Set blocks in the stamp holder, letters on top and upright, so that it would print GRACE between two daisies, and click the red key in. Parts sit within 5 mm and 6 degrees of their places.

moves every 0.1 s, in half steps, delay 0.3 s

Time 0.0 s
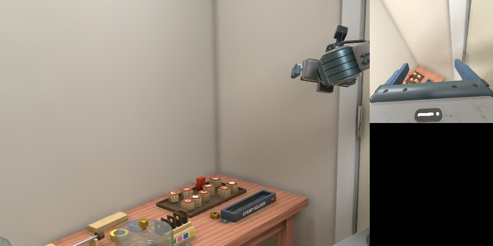C515 R581577617500530596599516495110e665536544

hold
R492504504497500501500
R479512510491498499500
R461528520485496497500
R444548528482494495500
R429562535481494497500
R420570541479494496460
R417570543479494496460
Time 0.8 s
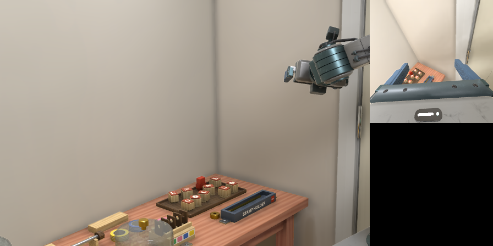C515 R575582620499538593599514496110e656531547

R415570542479494496460
R414570539479494496470
R415572538479494496500
R415572538479492496500
R414570537479492496500
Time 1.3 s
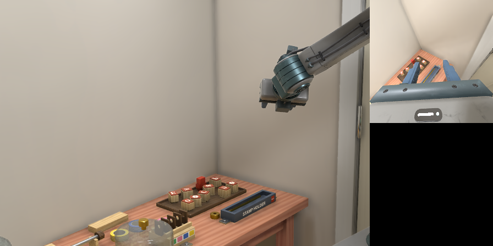C515 R554600630497554584599510498040e627524555

R415570538479492496500
R414570537479492496500
R415570538479492496500
R417570536479492496500
R417570536479492496500
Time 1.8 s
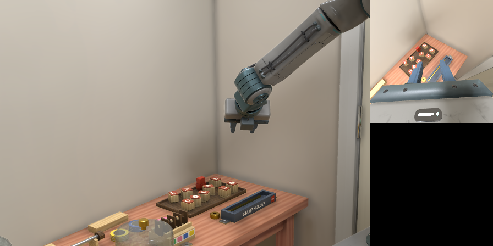C515 R533618639495569572600505502040e599525564

R415570538479490496500
R418568537479490496500
R424564536479492496500
R438552529481492497500
R455536521483494496500
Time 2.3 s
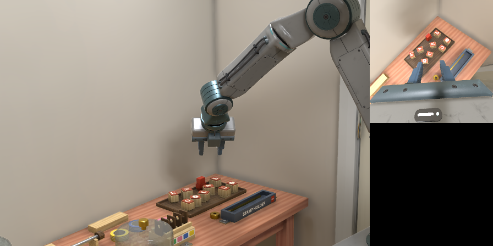C515 R512635649494581558600501508040e576536577

R476520511489496498500
hold
R497500501
hold
hold
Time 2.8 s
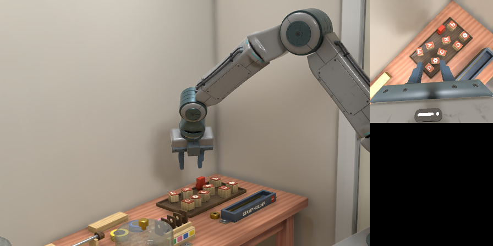C515 R502644653495588548599500512040e568544588

R502510501
R505522503
R508540510
R510552514
R510560514
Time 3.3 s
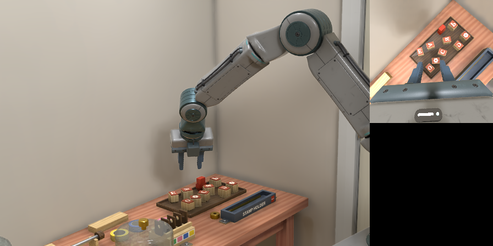C515 R502646654494587548599500512040e567545588

R510560511498500499500
R508546510
R507532507
R505514503
hold
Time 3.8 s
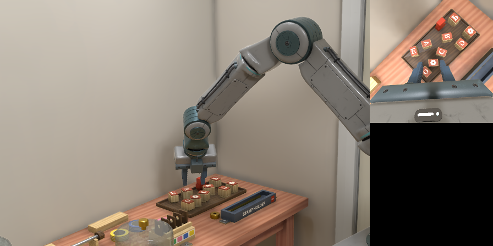C515 R504659657495588548599499512040e562550592

R500500500
hold
R500500500
R499508504500500500496
R498522513
R498532518
R498534513
R501530506
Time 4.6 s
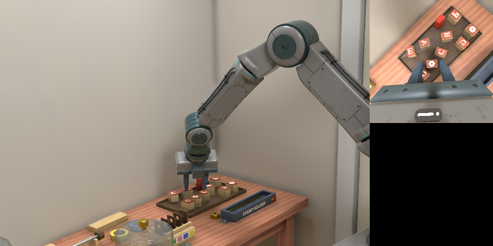C515 R505662658495588548599500512036e561552593

R500524500
R500516500
hold
R500502500
hold
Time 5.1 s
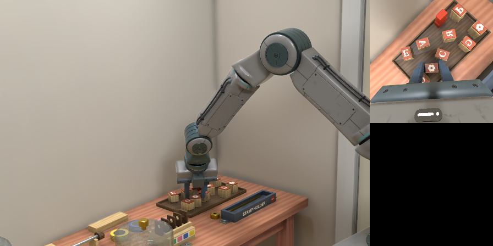C515 R504670660495588548599499512036e557556595

hold
R500500500500500500464
hold
hold
hold
R500494500
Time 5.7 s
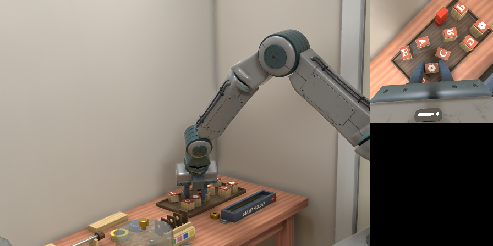C515 R504670660495588548599500512030e557556595

R500482500
R500470500
R500462500e515480491
R504458498500504500500
R510456492501512498500
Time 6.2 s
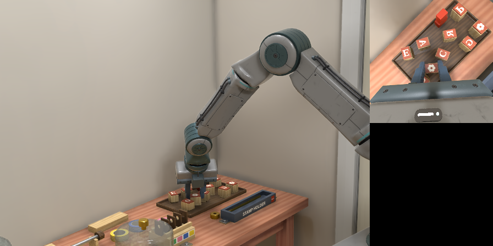C515 R504667660495588548599500512030e559555595

R519460482500524500500
R529468471500534500500
R539480463500538500500
R544490459501538498500
R546498456499540497500
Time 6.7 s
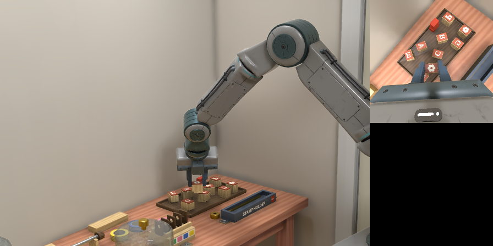C515 R508657657502588548600500497030e562549590

R546500456498540499500
R544502455500540500500
R546506456500540500500
R544510455501540498500
R542510458498538499500
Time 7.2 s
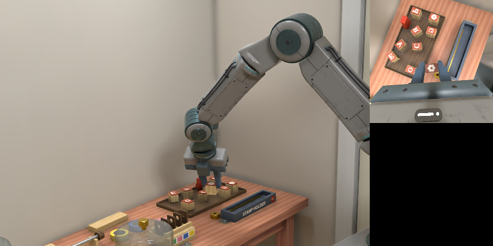C515 R519656646518588545593500464030e562546582

R535510465500536500500
R525508476500530500500
R515506484500520500500
R507502493498510499500
hold
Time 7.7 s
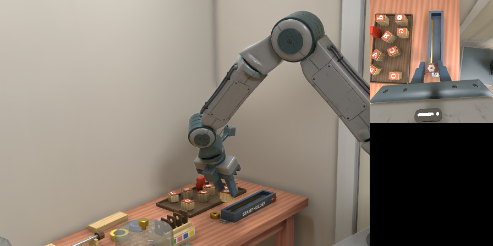C515 R528658637531587537577500436030e561545579

hold
hold
R502508504
R504516508
R504526505
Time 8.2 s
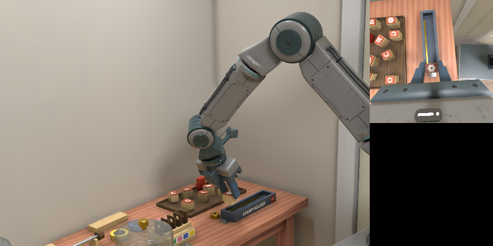C515 R529659636533587535574499433030e561546579

R502530501
R499526497502500501500
R501518498
R499514497
R499520497
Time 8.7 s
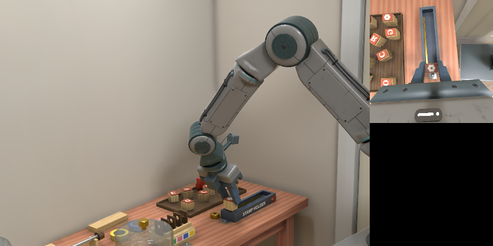C515 R530665636533587536574499433030e558548580

R498524499
R497526498
R497528498
hold
hold
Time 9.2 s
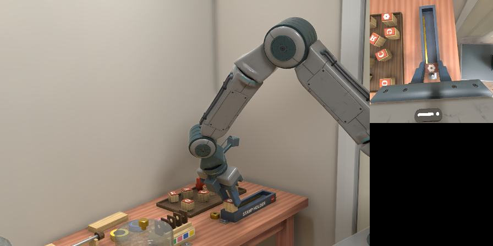C515 R530665636534587537574500433030e557549580

hold
R497512501
R498500503
R501502503
R502506501
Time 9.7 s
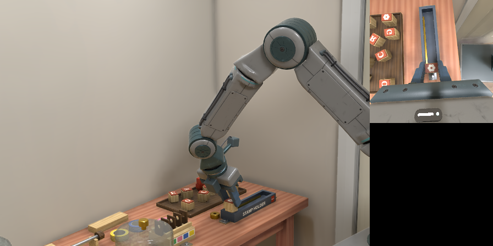C515 R530665636534587537574500433030e558549580

R503512499
R502518497
R501522496
R499526497
R499526494
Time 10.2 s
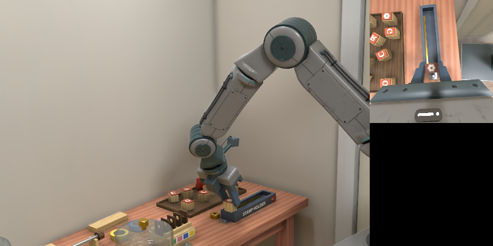C515 R530665637533587536574500433030e558549580

hold
R501526496
hold
hold
R500512500
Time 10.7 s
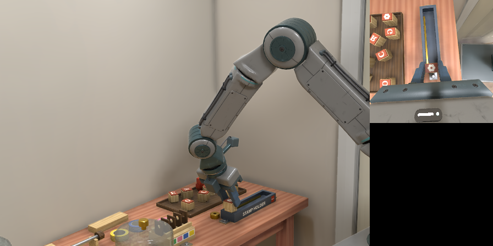C515 R530665637533587537574500433030e557549580

R501500503
R503502502
R503506499
R502512497
R501518496
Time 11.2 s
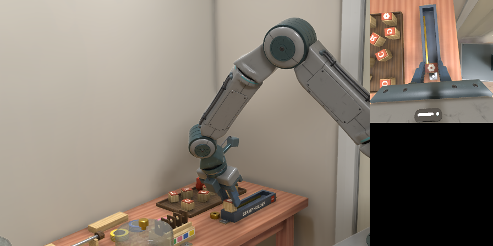C515 R530665637533587536574500433030e558549581

R499522494
R499526494
R499526494
hold
hold
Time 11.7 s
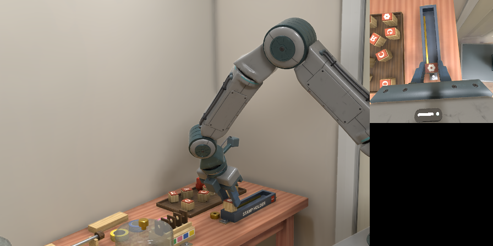C515 R530665637533587537574500433030e557549580

R501512498
R503498499
R507494504498500499500e503496495
R510494507
R507498507
R502504504
R502508501
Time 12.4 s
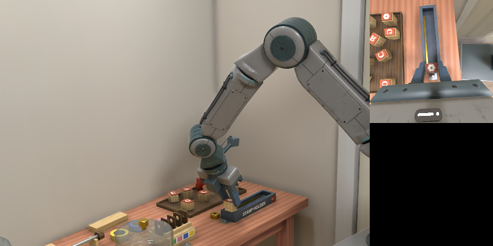C515 R530664637534587536574499433030e558549580

R502510497
R502512497
R499514497
R498514496
R497512498
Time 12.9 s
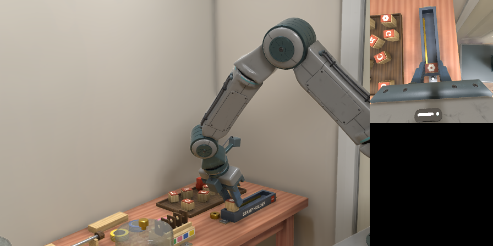C515 R531666638533587536574500433030e557549580

hold
hold
R497502498499500502511
hold
hold
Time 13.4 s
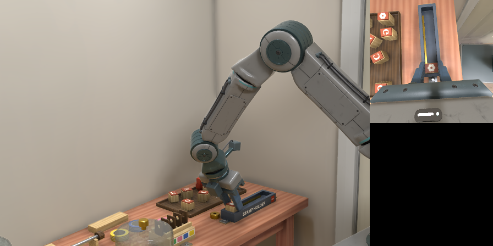C515 R531668638534587537574499433030e556551580

hold
hold
R500492500
R500484500
R500474500
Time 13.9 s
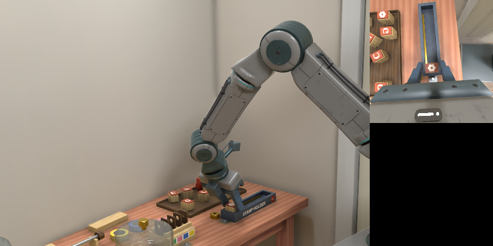C515 R531668637534587536574499433041e556551580

R500470500500498500500
R498468503501490498500
R494470506501480498500
R488474511503470499500
R483480515503464499500
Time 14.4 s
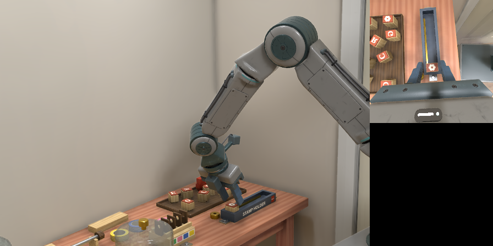C515 R531662638533587537576499435041e559547579

R480488516504460498500
R476496518504458498500
R476500518504458498500
R478500519504460498500
R478500519504460501500
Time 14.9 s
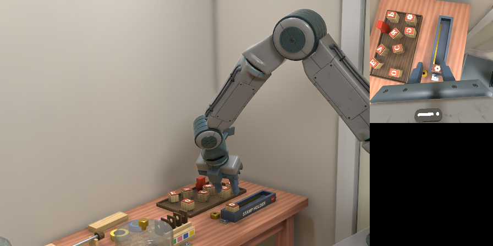C515 R526658641521585548592500461041e563544578

R476500518504458501500
R476500518504458501500
R476498518504458501500
R476498518504460501500
R478500519504460501500
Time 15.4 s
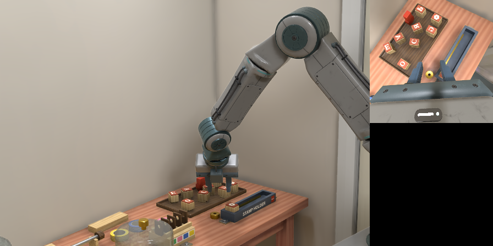C515 R520658646503584555600499496041e564543578

R476500518504460501500
R477500516503458502500
R476498518503458502500
R476500518503460502500e475512479
R476502518503460502500e448526452
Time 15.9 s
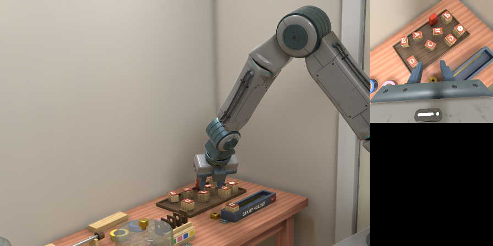C515 R514658650482582555595500531041e565543578

R477500513503460502500e439536443
R475494517505460503500e456532469
R476496518503460502500e477522502
R477498521502460504500e487516523
R476500518502460504500
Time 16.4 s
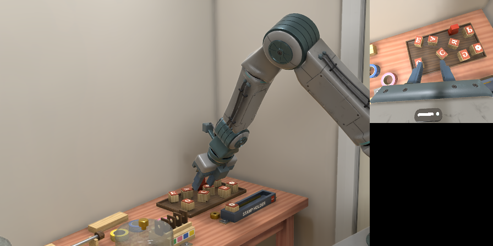C515 R508658654463580547578500562041e555548570

R476500515502458504500
R477500516502458504500
R476498518502458504500
R475498517502460504500
R477500516502460504500
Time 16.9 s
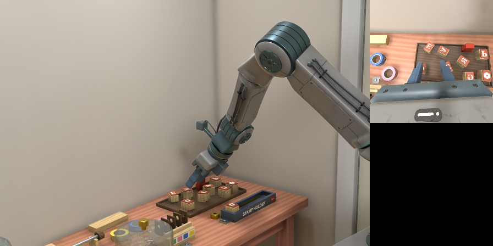C515 R502658658446578532551500586041e553552578

R477500516501460506500
R477500516499458504500
R476500515499458504500
R477504516499460504500
R477508516499460504500
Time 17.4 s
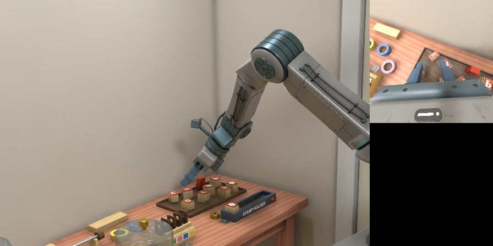C515 R496658663435576511518500598041e552558589

R478512515499460504500
R481512511499460504500
R486510510499464504500
R490508508499472504500
R495504504501484503500
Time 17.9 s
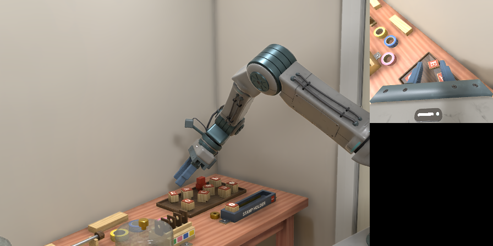C515 R491660666433573487482501598041e551569603

hold
R499498497500498500500
hold
hold
R491514496
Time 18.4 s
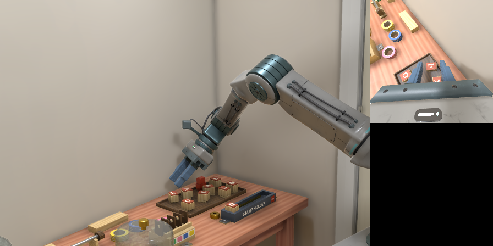C515 R489661667434572478469500595041e551574607

R483528493
R484536492
R492534497
R498526499
R500520500
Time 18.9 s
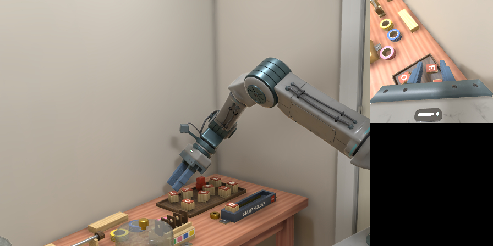C515 R487665666435572478469501595041e550577608

R500512500
hold
hold
hold
hold
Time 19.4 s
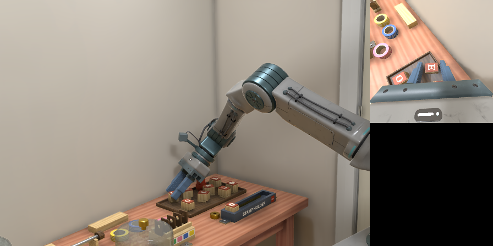C515 R487670666434572478469501595041e549580609

hold
R500498500500500500460
hold
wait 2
R500494500
R500484500
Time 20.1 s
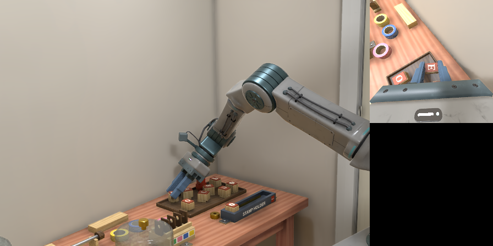C515 R487670666434572478469501595030e549579609

R501472498
R501462498e500482488
R503458499500504500500
R506456499500514500500
R512460496500526500500
R517466492500534500500
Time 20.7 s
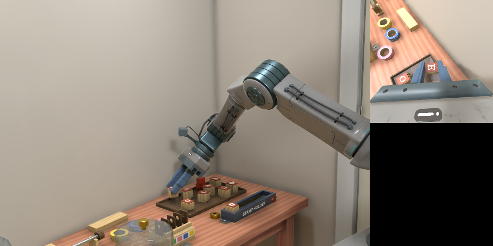C515 R487664666434572478469501595030e550575606

R519478489500538500500
R524490489501540498500
R527498489501542498500
R528500487500542500500
R526500486500542500500
